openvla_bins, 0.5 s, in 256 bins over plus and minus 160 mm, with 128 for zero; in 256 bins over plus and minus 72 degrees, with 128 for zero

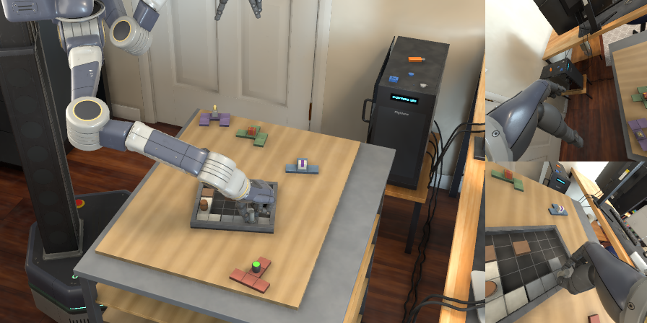R 24 128 1590, -3 75 66, 83 -35 43, 5, tips 15 30 124, 16 57 126, 7 45 64, -10 42 57, -22 41 52. L -14 -424 1891, 0 79 62, -99 10 -13, 96, tips 15 12 123, 21 -106 124, 4 -106 125, -13 -107 122, -28 -104 102. Base. Camera 1130, 0 -79 -62

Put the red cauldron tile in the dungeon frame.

129 119 99 127 154 148 71 128 119 128 127 143 127 128 127 132 128 126 132 127 127 130 128 128 128 128 128 128 255 128 128 128 128 128 128 128 128 128 128 128 128 128 128 128 128 128 128
